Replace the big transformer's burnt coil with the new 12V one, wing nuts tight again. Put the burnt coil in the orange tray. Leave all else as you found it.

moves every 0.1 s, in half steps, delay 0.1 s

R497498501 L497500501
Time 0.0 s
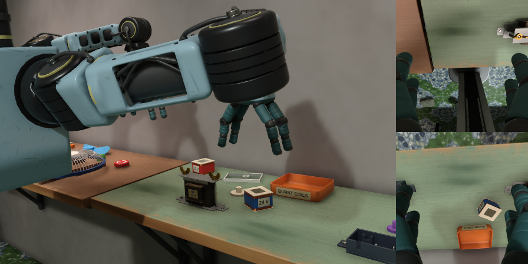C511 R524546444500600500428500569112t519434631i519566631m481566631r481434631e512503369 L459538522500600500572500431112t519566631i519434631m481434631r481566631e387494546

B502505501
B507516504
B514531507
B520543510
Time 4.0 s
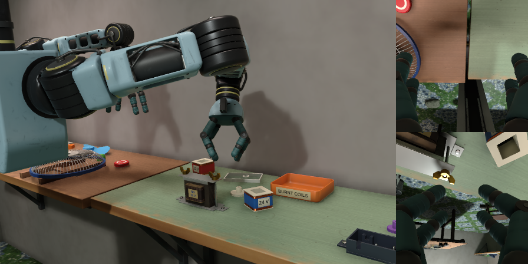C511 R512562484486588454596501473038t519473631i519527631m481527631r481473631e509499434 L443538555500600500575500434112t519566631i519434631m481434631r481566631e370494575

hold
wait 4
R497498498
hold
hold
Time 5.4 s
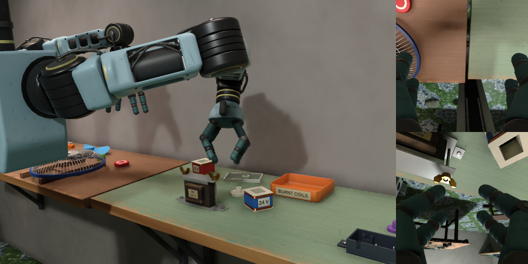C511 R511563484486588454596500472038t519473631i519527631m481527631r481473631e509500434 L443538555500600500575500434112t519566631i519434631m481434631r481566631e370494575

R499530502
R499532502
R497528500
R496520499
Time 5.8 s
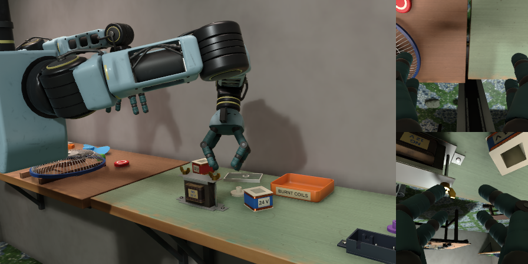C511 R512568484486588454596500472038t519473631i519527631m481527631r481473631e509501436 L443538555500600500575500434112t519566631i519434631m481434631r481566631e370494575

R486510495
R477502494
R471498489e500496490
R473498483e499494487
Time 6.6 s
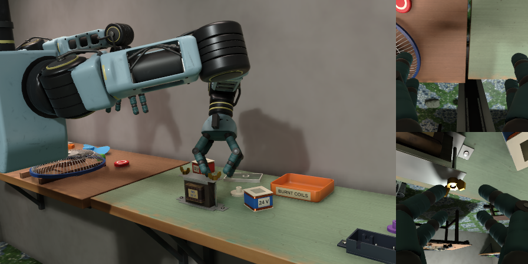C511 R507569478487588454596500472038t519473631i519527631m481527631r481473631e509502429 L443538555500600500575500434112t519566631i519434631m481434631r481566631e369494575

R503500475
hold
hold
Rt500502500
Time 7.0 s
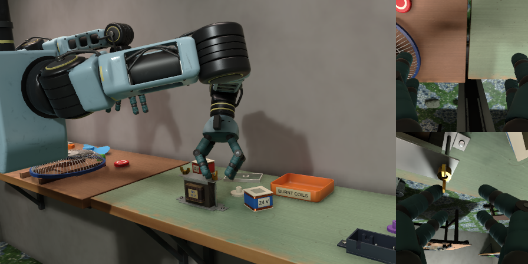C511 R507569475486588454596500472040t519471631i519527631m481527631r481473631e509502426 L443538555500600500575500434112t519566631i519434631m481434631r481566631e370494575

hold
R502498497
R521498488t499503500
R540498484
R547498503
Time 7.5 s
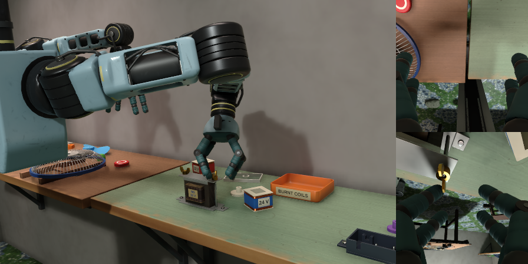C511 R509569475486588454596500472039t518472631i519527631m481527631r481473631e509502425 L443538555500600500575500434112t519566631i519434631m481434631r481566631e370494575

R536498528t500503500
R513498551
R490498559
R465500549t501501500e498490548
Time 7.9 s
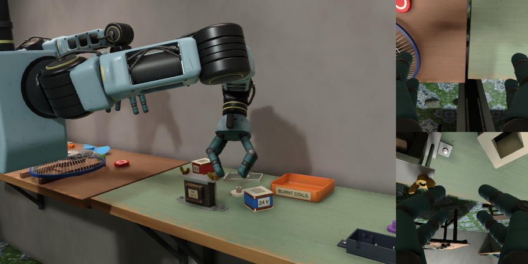C511 R515569479486588454596500472036t518475631i519527631m481527631r481473631e509502433 L443538555500600500575500434112t519566631i519434631m481434631r481566631e370494575

R450500529
R449498496t501498500
R458498466t501497500
R483498444t500496500
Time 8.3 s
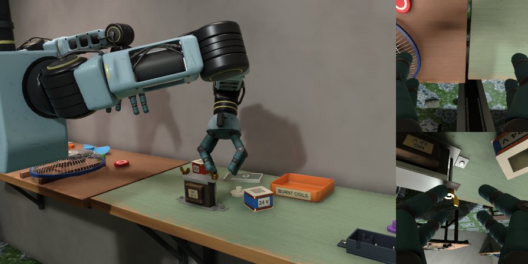C511 R508569483487588454596500472034t519477631i519527631m481527631r481473631e509501433 L443538555500600500575500434112t519566631i519434631m481434631r481566631e370494575

R507498439t500496501
R531498449
R544498470
R547498503
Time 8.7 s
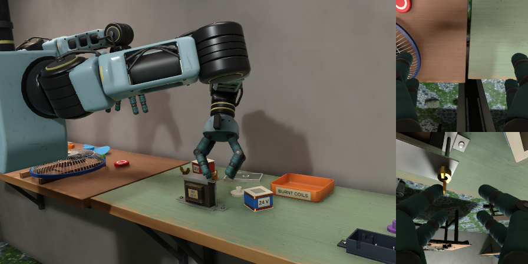C511 R509569474486588454596500472040t519471632i519527631m481527631r481473631e509502425 L442538555500600500575500434112t519566631i519434631m481434631r481566631e369494575

R536498533t499502499
R514498554
R489498561t499503499e501492562
R465500549e498488548
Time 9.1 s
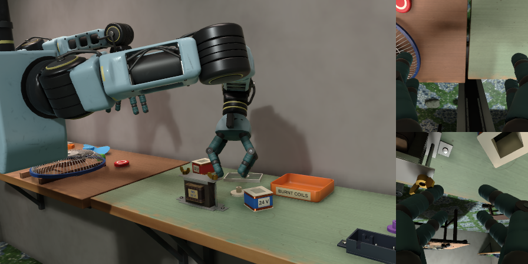C511 R515569479486588454596500472038t518473631i519527631m481527631r481473631e509502433 L443538555500600500575500434112t519566631i519434631m481434631r481566631e370494575

R450500529e499494526
R449498493t501499500e499494494
R458496466e500500468
R483498444t501497501
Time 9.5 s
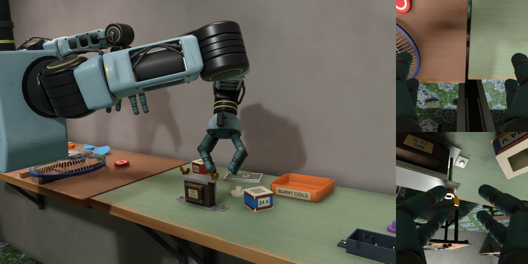C511 R508569483487588454596500472036t518475630i519527631m481527631r481473631e509501433 L443538555500600500575500434112t519566631i519434631m481434631r481566631e369494575

R507498439
R530500450
R545498471
R547498503
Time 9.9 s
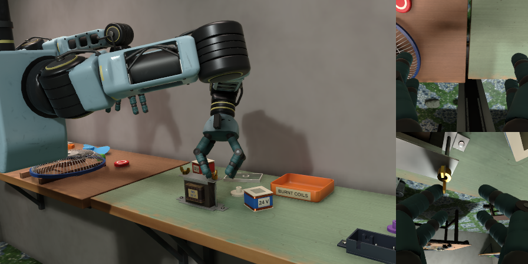C511 R509569474486588454596500472040t519471632i519527631m481527631r481473631e509502425 L443538555500600500575500434112t519566631i519434631m481434631r481566631e369494575

R537498531
R512498552t499503499
R489500561
R465500549 L497500500
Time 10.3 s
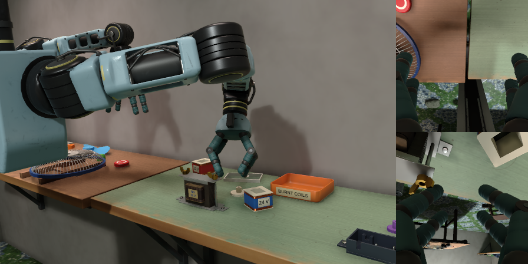C511 R515569479486588454596500472038t518473631i519527631m481527631r481473631e509502433 L443538555500600500575500434112t519566631i519434631m481434631r481566631e370494575

R450500529
R449498496e499492494
R460496467t501498501
R483496444
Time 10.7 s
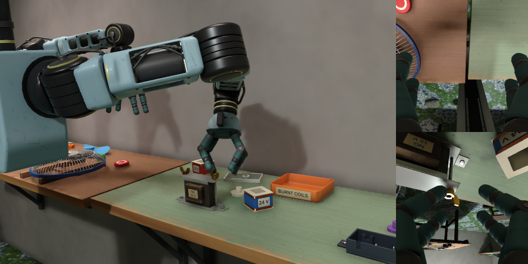C511 R508569483487588454596500472036t518475630i519527631m481527631r481473631e509501433 L443538555500600500575500434112t519566631i519434631m481434631r481566631e369493575

R505498437t501498501
R530500450
R545500471t500499500
R547498503
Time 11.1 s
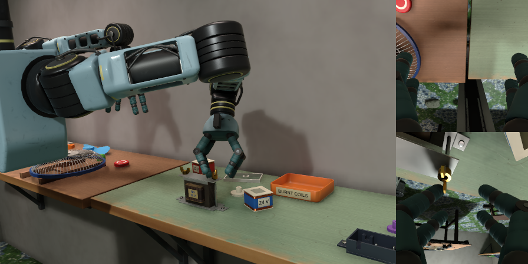C511 R509569474486588454596500472040t519471632i519527631m481527631r481473631e509502425 L442538555500600500575500434112t519566631i519434631m481434631r481566631e369493575

R536498533t499501499
R512498552t499503499
R489500561
R465500549t500502500
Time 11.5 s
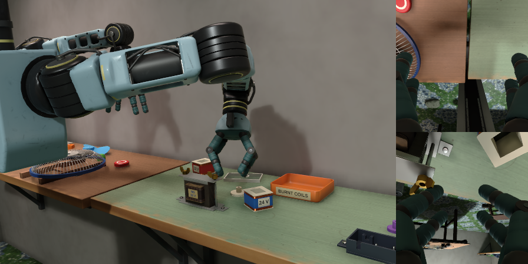C511 R515568479486588454596500472038t518473631i519527631m481527631r481473631e509502433 L443538555500600500575500434112t519566631i519434631m481434631r481566631e370493575

R452500527e498494523
R450498494t501500500e499492492
R460498467
R481498450
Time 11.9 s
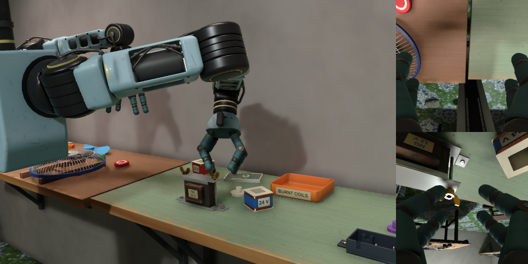C511 R508569483487588454596500472037t518474631i519527631m481527631r481473631e509501433 L443538555500600500575500434112t519566631i519434631m481434631r481566631e369494575

R499498450
R499498470
R489498495
R484498508
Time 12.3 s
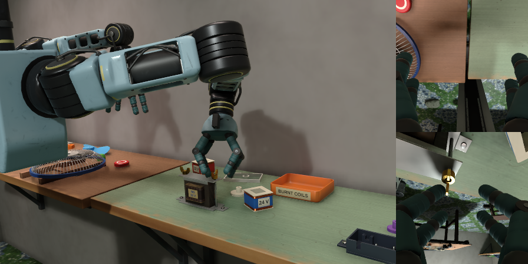C511 R507569476487588454596500472038t519473631i519527631m481527631r481473631e509502427 L443538555500600500575500434112t519566631i519434631m481434631r481566631e370494575

hold
hold
hold
hold
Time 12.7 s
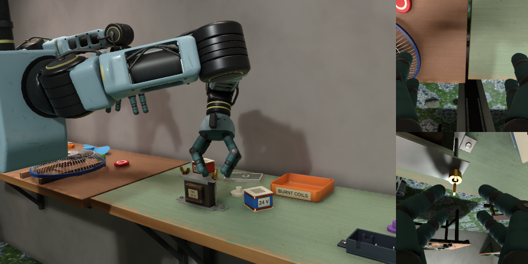C511 R505569477487588454596500472038t519473631i519527631m481527631r481473631e509501428 L443538555500600500575500434112t519566631i519434631m481434631r481566631e370494575

R493502507525504493500t500510500i500490500m500490500r500510500
R488506516548510485500t500507499i500489498m500489498r500511498
R488510524564512479500t500503500i500497500m500497500r500503500
R494508525565512477500t500504500i500496500m500496500r500504500
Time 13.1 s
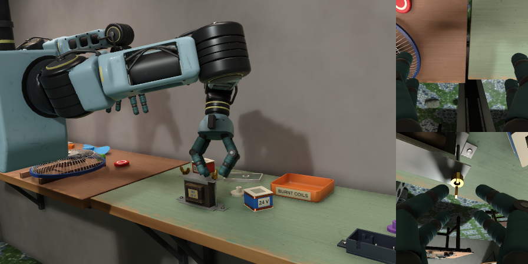C511 R504570479490595469595500469023t519480630i519520630m481520630r481480630e508503419 L443538555500600500575500434112t519566631i519434631m481434631r481566631e369494575

R501506523552510483500t500507498i500490497m500490497r500510497
R505504518536508487500t500520492i500472487m500472487r500528487
Rt500502499i500496499m500496499r500504499
Rt500510497i500486494m500486494r500514494
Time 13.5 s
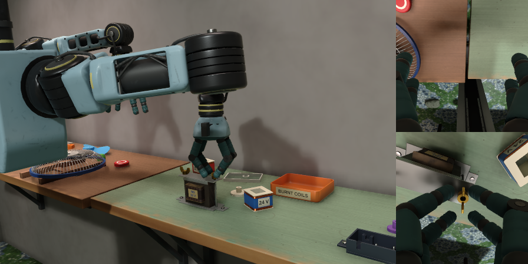C511 R505571484499600498593500463000t519491627i519507626m481506626r481494626e505507408 L443538555500600500575500434112t519566631i519434631m481434631r481566631e370494575

R499498502503500500500t500491505i500513506m500513507r500486507
Rm500514506r500486506
Rt499490504i500514506m500517507r500483507
Rt499497501i500506502m500507502r500493502
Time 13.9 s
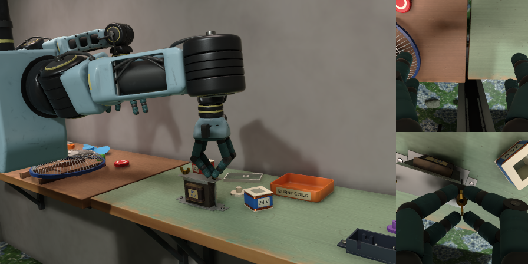C511 R505571484500600500593500463015t519484631i519515630m481515631r481485631e505507408 L443538555500600500575500434112t519566631i519434631m481434631r481566631e370494575

Ri500501501m500500499r500500499
R496498499500496500500t500507499i500493499m500491498r500509498
R497498500500490500500m500492499r500508499
R497500500500486500500t500506500i500493500r500506500
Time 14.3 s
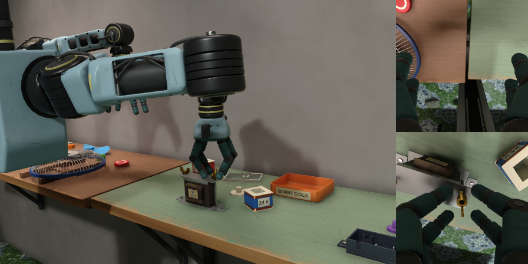C511 R505571484500600500593500464015t518485631i519516632m481516631r481484631e505507408 L443538555500600500575500434112t519566631i519434631m481434631r481566631e370494575

Rt500505500i500494500m500495500r500505500
Rt500505500i500495500m500495500r500505500
Rt500506500i500494500m500495500r500505500
Rt500505500i500494500m500495500r500505500
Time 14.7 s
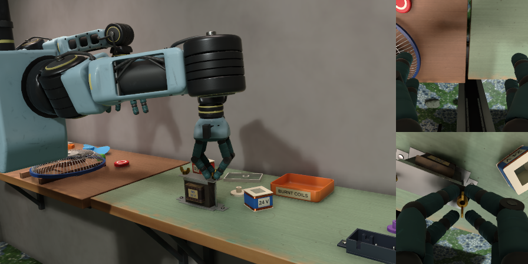C511 R505571484500600500595500469002t518491631i519509631m481510631r481490631e505507408 L443538555500600500575500434112t519566631i519434631m481434631r481566631e370494575

Rt501500500i500499500m500495500r500505500
Rt500504498i500493497m500495498r500505498
Rt500508495i500487493m500489494r500511494
Rt500510495i500484492m500487493r500513493
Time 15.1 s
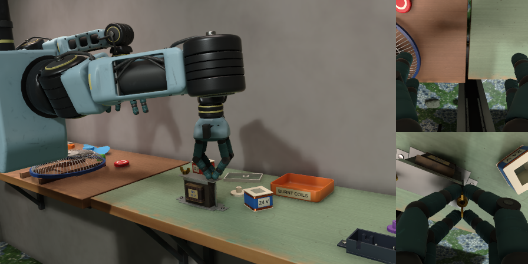C511 R505571484500600500595500469000t519493631i519508632m481508631r481493631e505507408 L443538555500600500575500434112t519566631i519434631m481434631r481566631e370494575

R497498500t500508497i500488494m500490495r500510495
Rt500507497
hold
R497490500m500490495
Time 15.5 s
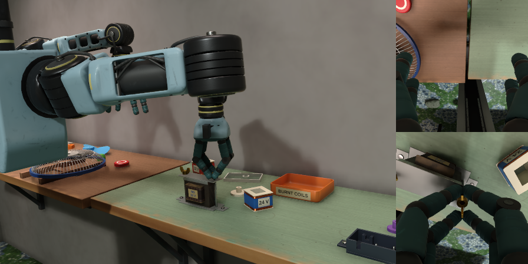C511 R505571484500600500595500469000t519493631i519507631m481507631r481493631e505507408 L443538555500600500575500434112t519566631i519434631m481434631r481566631e370494575

R497478498
R488470489501508498500
R476470475501518498500
R458484456498534499500
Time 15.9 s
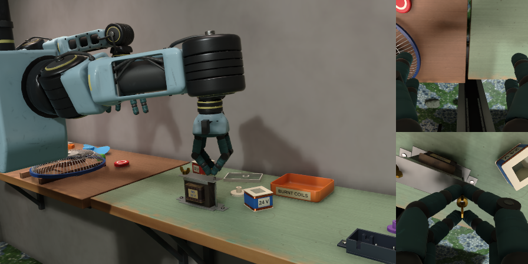C511 R504567483500600501594500465000t519493631i519507631m481507631r481493631e504507406 L443538555500600500575500434112t519566631i519434631m481434631r481566631e370494575

R443508435498548499500
R439540430500552500500t500509496i500486493m500488494r500512494
R443568438500546500500t500510495i500484492m500486493r500513493
R460584457499532502500i500483491r500514492
